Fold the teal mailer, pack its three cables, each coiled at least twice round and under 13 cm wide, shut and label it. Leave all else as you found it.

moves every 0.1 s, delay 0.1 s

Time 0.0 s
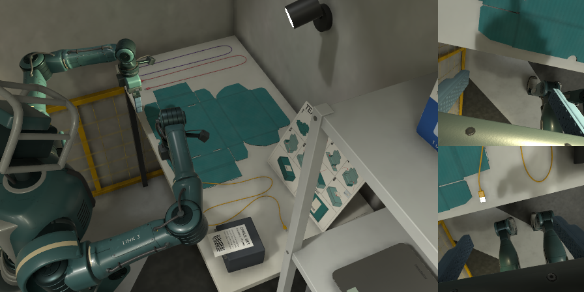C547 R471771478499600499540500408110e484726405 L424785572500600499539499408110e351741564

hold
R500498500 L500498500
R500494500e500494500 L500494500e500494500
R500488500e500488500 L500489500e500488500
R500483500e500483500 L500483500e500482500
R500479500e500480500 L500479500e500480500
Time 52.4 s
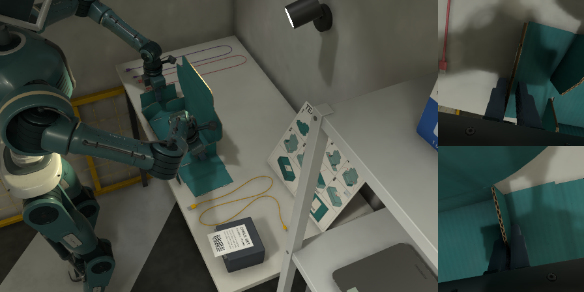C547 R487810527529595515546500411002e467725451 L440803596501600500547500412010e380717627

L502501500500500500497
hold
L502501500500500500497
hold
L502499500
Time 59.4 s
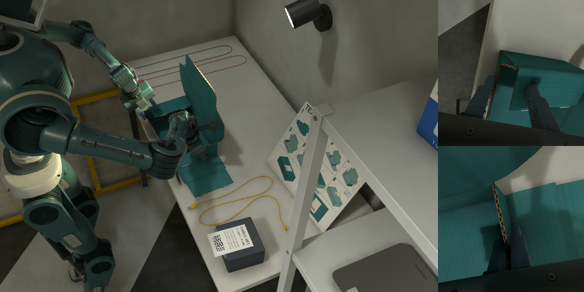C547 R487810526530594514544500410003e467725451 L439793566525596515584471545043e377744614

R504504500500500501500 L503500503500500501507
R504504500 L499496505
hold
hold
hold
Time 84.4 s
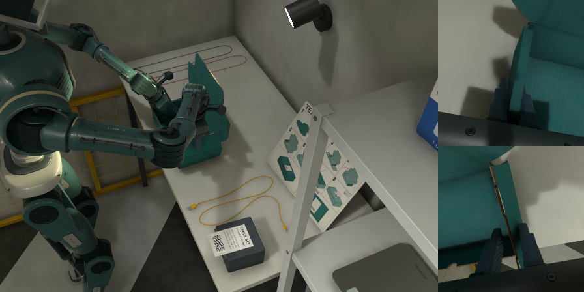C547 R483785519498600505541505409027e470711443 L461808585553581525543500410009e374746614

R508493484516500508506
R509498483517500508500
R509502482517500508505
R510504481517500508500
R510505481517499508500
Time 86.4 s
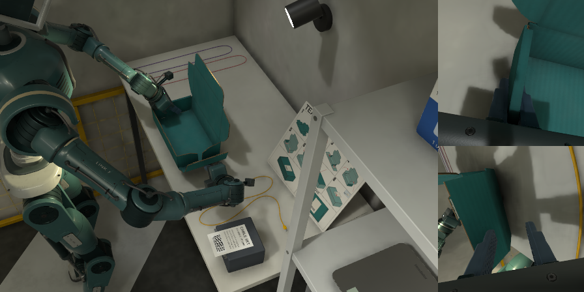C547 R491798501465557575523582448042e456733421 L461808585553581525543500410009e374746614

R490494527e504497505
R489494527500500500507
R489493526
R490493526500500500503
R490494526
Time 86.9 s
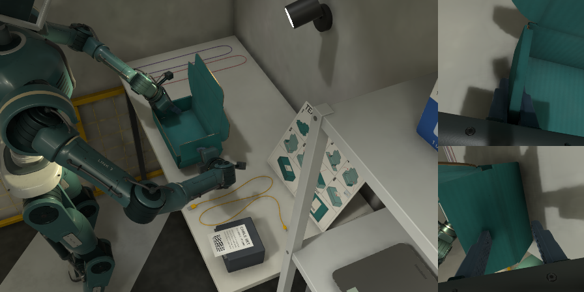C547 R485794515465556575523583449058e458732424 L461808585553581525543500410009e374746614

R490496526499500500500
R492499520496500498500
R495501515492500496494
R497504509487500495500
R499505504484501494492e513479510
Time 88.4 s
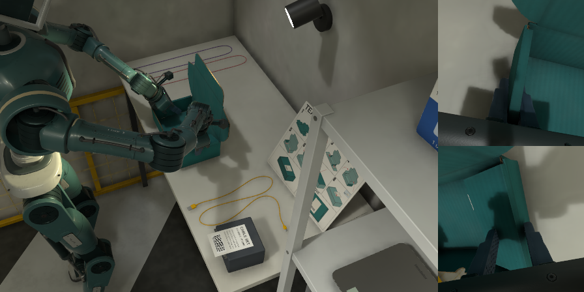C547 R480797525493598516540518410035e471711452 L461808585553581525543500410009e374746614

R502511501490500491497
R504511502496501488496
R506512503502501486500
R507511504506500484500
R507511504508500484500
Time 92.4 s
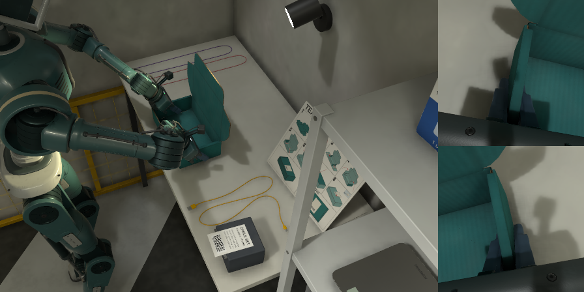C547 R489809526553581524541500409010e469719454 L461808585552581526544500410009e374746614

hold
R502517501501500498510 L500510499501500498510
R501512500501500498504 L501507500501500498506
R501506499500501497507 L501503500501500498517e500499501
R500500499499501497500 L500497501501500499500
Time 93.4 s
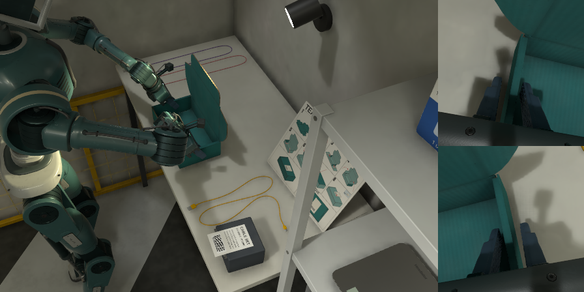C547 R484797523542589519542500409026e471706449 L456795585541589519542500409027e375737620

R490483472493498514500 L484480508499526516500
R495499460494497512505e496488470 L486491514502542514510
R498511452494496511500e494492467 L487499518504549513500
R500515450494495511505 L487501520505551512505
R501516449494496511500 L487501521505551512500
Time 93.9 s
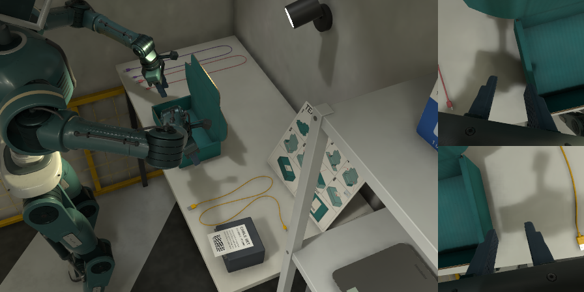C547 R481794504519598509547499411042e469700433 L448788591521598502478507403042e372726627

R501516448494496510505e487509465 L486501522505551512505
R501517448494496510500e486511467 L486502522505551512500
R501516452495496510500e488506475 L486504522505551511500
R500510471497497506500 L486508522504552507500
R500503490498499502500 L487511522502553503500
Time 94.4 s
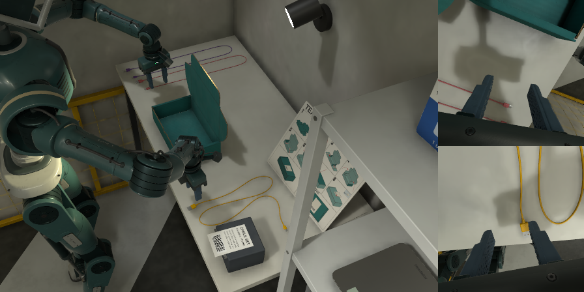C547 R481802477500600500553500415047e463703418 L441789603501600500407501463048e371720630

L487514522500553501500
L487515522500553501500
L487515521501553500500
L487515521501553500500e487494505
L486515522500552501500
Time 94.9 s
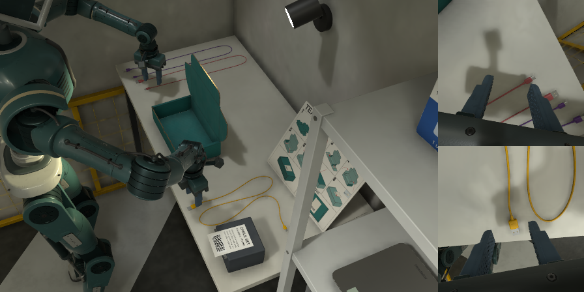C547 R481802476500600499553500415047e463703418 L434796614500600500418500557048e364718632

L488513521500549501500
L492509513500531500500
hold
hold
L501500499500500500500
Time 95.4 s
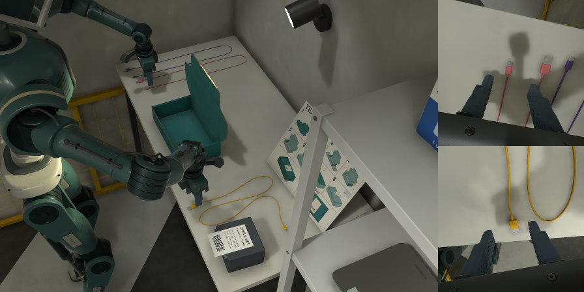C547 R481802476500600499553499415047e463703418 L429801621500600500462500592048e361718633

hold
L500500500
hold
L499500500
R499500499 L498499500
hold
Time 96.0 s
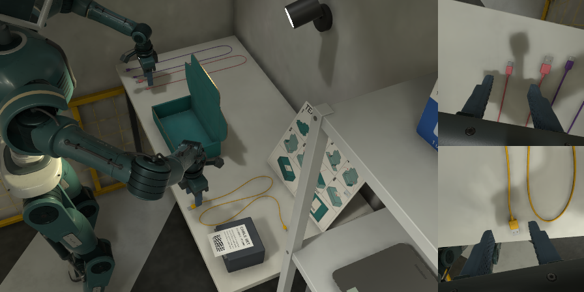C547 R481802476500600499553500415047e463703418 L429801621500600500462500592048e361718633

hold
hold
R499506498500500500491 L499506499500500500488
R497512496500501500481 L498512497500499500476
R496515495 L498515497500498500500
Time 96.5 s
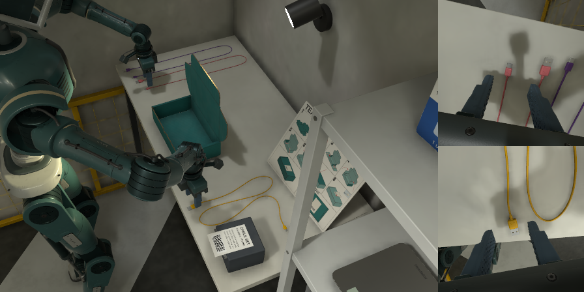C547 R480804475500600499553499415037e463704418 L428803620500600500461500592039e361719633

R496514496500501500500 L499514497
R498512498 L499512498
R500510500 L500510499
R500510500 L500510500
R500509500 L500509500
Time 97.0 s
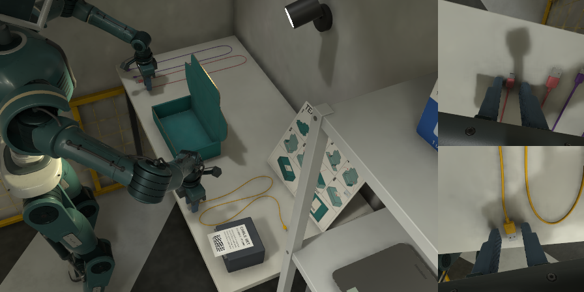C547 R479811474500600499552499415028e463707419 L428810620500600500460500592024e362722631

L500506500
R500503500
hold
hold
R500502500500500500472 L500502500501499500476
R500501500 L500501500
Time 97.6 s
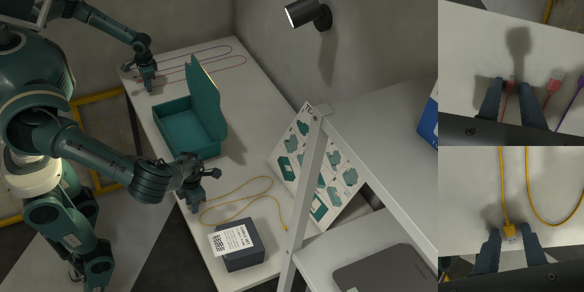C547 R479811474500600499552500415028e463708420 L428810620500600500459500591024e362722631

R500500500500497500500 L500500501500497500500
R500500501500491500500 L499499502500491500500
R499500506500473500500 L502499499500474500500
R499499511500455500500e502506506 L505499497500456500500
R499499514500447499500 L506500496500448500500
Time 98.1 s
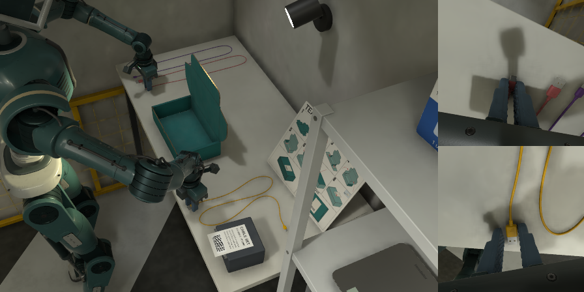C547 R479811477499600500581500441014e464708421 L429810619500600500428500570009e363723631

R499500514499445499500 L506500496500447500500e505503498
R498500515499444499500 L506500496500446499500e505503498
R499500515500445500500 L506500496500445499500e504503498
R499500514500445500500e503504509 L505500496500446500500
R499500513499445500500 L506500496500446500500
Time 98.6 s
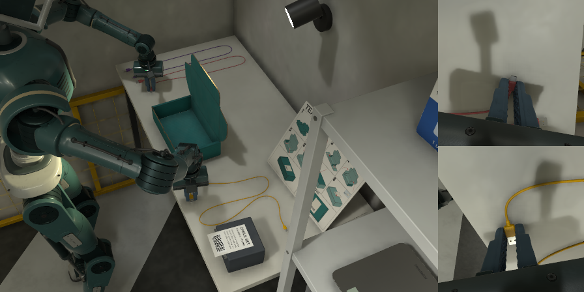C547 R478811485500600500592500539013e466709427 L432810617500600500403500477009e365725630

R498500514500445500500 L506500496500446499500
R499500514500444499500 L505500496500446499500
R499500511500445499500 L505500496500446499500
R499500507500445500500e501501504 L506500496500446500500
R500500503500445500500 L506500496500446500500
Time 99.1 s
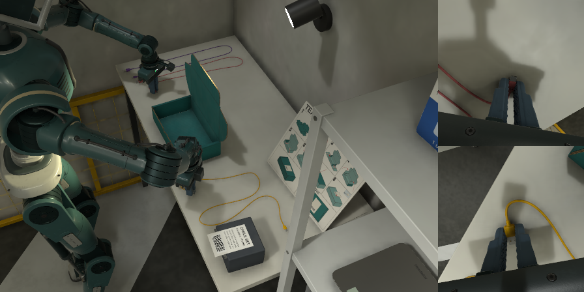C547 R478811491500600500513500599013e468709432 L435810615500600500468500405009e367729627

R500500501500444499500 L506500496500446499500
R500500501500444499500 L505501496500446499500e502505497
R500500500499445500500e500502499 L504500497500447499500e502504498
R500500499499445500500 L503500498499446499500e500505498
R499501499500449500510 L501500499499446499500
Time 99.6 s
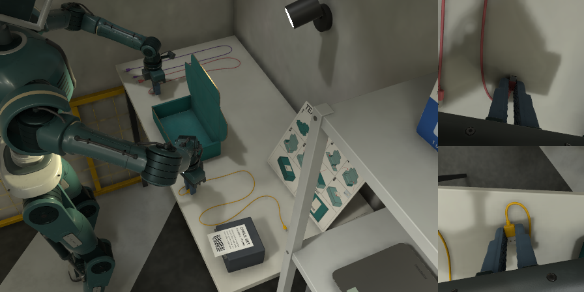C547 R478811491500600500421500562013e468709433 L438810613500600500563500423009e368733626

R500500501500470499500 L500500500500446500500
R500500500500493500500 L500501500500446500500
R500497500500505500500 L500500500500447499500
R500493499500508500500 L499500500500446499500e497505498
R500487500500510500500 L500500500500446500500
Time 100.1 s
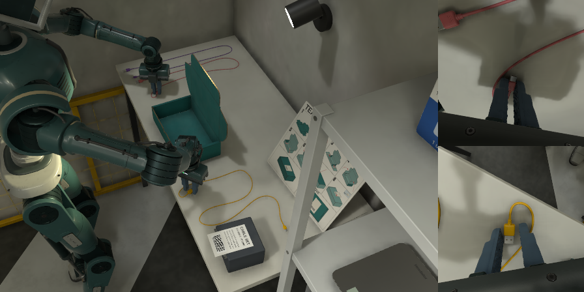C547 R478810491500600501411500545023e468708432 L438810613500600500599500512009e366736624

R500483500500516500503 L500500500500446500500
R500484500500532500500 L500500500500446499500
R500488499500548501507 L500500500500450499510e498505497
R500494499500556501500 L500500500500471500509
R501499499501557500503e499502498 L500500500500494500500
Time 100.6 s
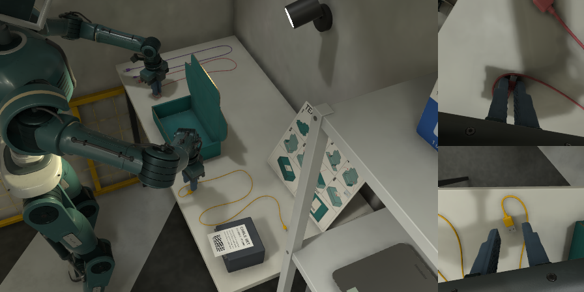C547 R478803491500600500458500591031e467706429 L438810613500600500556500583018e366739622

R501500499501557500500 L500497500500505500500
R501499499500557500504 L500493500500508500500
R500500499500558501500 L500487500500511500500
R501501499500558500504e499505499 L500484500500516500504
R501500499500557500500 L500484500500531500500
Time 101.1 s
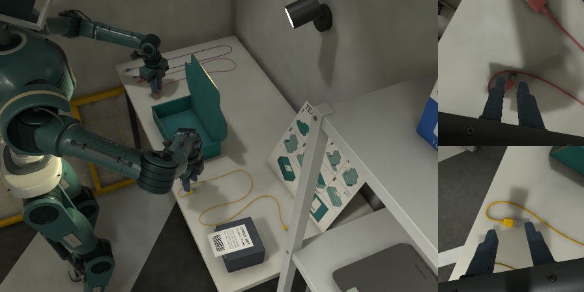C547 R478803490501600500561500580042e466709427 L438805613501600500569500572022e365737624

R500500499501557500504 L499488500500546501505
R500500499501557500500e498505497 L499493500500554501500
R501500499501557501503 L500498499500556500504
R501500500500557501500 L499500500500555500500e502491504
R500501499500558501504 L499500499500555501504
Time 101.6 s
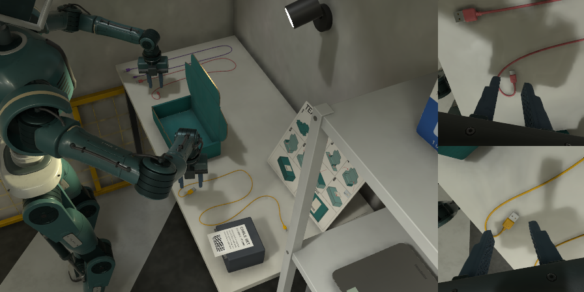C547 R478803490500600499599500485049e465712425 L437802613500600500599499484031e365732627

R500500499501558500500 L499500500500556501500
R500500498500557500504e498503497 L499500499500556500504
R500500499500557500500 L500500500500555500500
R501500500501557500504 L500500500500555500504
R501500499501557501500e498505498 L499500500500556501500
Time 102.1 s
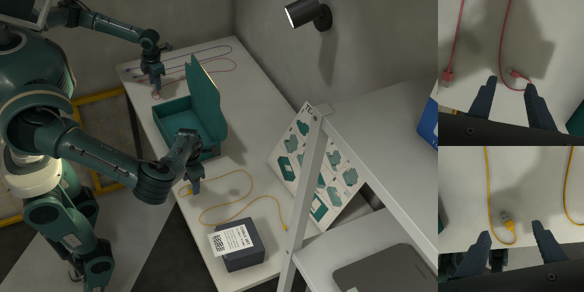C547 R478803489500600500534500406061e464715424 L437802613500600499536499407043e366729628

R501500499500558501503 L499499499501556501505
R501500499500557500500 L499500500501555500500e502492503
R500500499501557500504 L499500500500556500504
R500500500501557500500 L499500500500556501500
R500500499500553500500e498503498 L499500499500555501504
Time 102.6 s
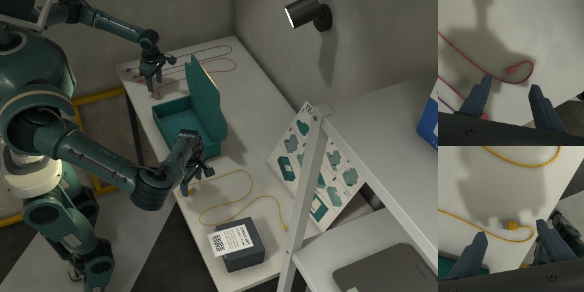C547 R479803489499600500433500426068e462718422 L436802613500600500437500422052e367726629

R501500499500533500500 L499500500500555501500
R500500500500512500500 L499500500500555500504
L500500500500556500500
L500500499500556500504
L499500499501556501500e503493502
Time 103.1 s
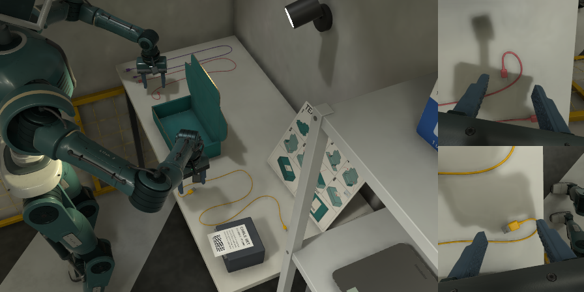C547 R479803489500600500414500449068e462718422 L436802612500600500401500515064e367724630

L499500500501556501504
L499500500500556501500
L499500500500551500500
L500500500500532500500
L500500500500511500500
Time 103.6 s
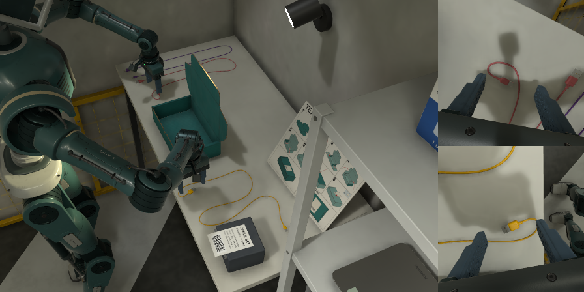C547 R479803489500600500414500449068e462718422 L436802612500600500450500587068e368721630

hold
L500500500500500500500
hold
R500500500500497500489 L501500500500497500494
R498502500500480500500 L503501500500481500500
R496503501500462500482 L506503500500465500489
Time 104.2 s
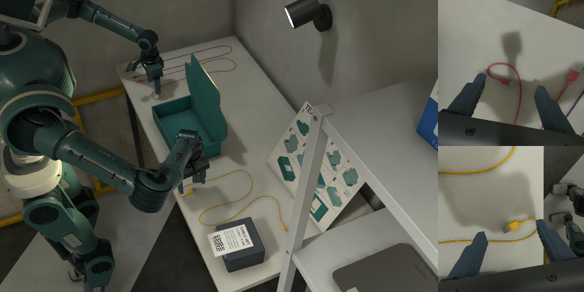C547 R479803489500600500417500444060e462718422 L436802612500600500447500585062e368722630

R495504501500454500500e502496503 L508504499500458500500e507504496
R495504501500452500487e503495503 L508505499500456499493e507503496
R495504501500452499500e503496504 L508504500500456499500
R495504500500452499486 L508504500500456499494
R495504501500452500500 L508504500500456499500
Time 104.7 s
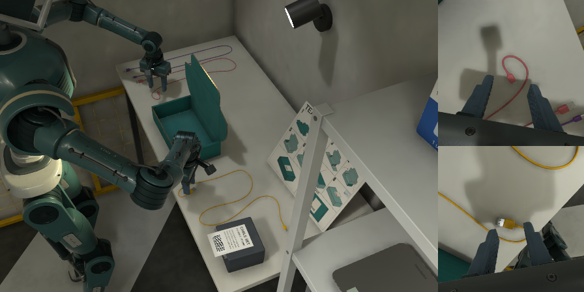C547 R476805489500600500489500401030e463716423 L440804612500600500402500522044e372725628

R495505500499455500500 L507505499500459500500
R497509500499472500500 L504510499500474500500
R499514500500490500500 L502514500500491500503
R500513500 L500512500500499500500
R501508500500498500494 L500507500500499500506
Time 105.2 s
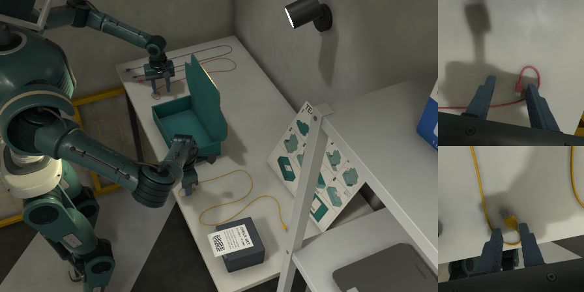C547 R474810489500600500540500409024e463718425 L443809612499600500403499474045e374729625

R502507501500489500500e502499504 L500504501500491500500
R503507502500477500500e503497505 L500502500500480500500
R505507506501464500500e504498508 L499501500500464499500
R507507507501454500500e504499509 L498501501500451499500
R508507508501450500500e504498509 L499501502499446500500
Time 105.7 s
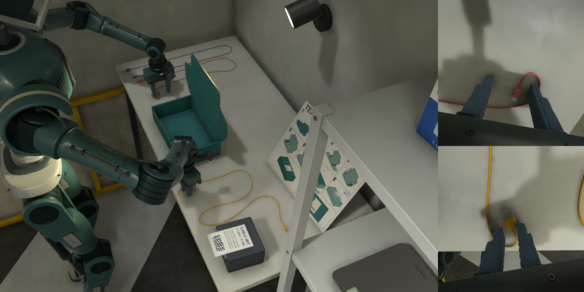C547 R475810489500600499573499432018e465716427 L442810612500600500422500438048e373731625

R508507507501450500500e504499510 L499501501499446500500
R508507507501450500500e504498510 L499501501500445500500
R508507506501450500500e504498510 L499501501500445500500
R508507506501449500500e504498509 L499501501500445499500e496503500
R508507507501449500500 L499501500500445499500
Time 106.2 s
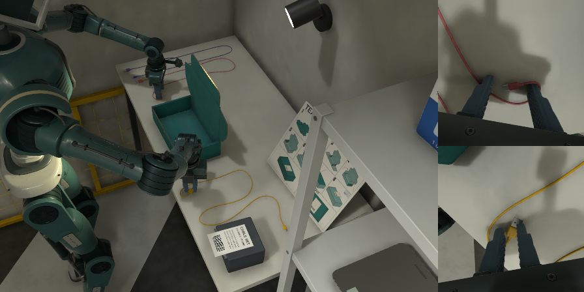C547 R478810491500600499598500518017e467713431 L441810612500600500512500401048e371733624

R508507507501450500500 L499501501499445500500
R509507508501450500500 L499501501499445500500
R508507507501449500500e503498509 L499501501500445500500
R507507507501449500512e503497509 L499501501500445500500
R507507507501451500500e503498510 L498501501500445500500
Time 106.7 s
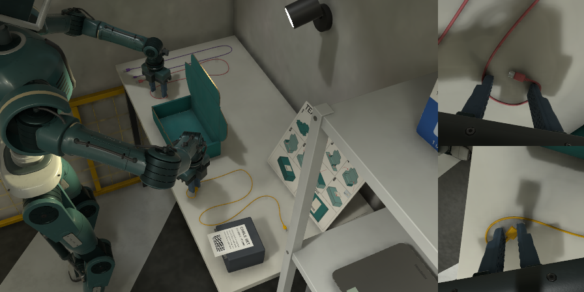C547 R481810493500600499544501590017e468710434 L439810613500600500591500460048e368737623

R507507507501452500523 L498501501500444499500e495504499
R506506504500453500500 L499501501500444499500
R508505503500454499516 L499501500500445500500
R509505504501453499500 L498501500499445500500
R509503503501452499500 L499501500500450499490e495506498
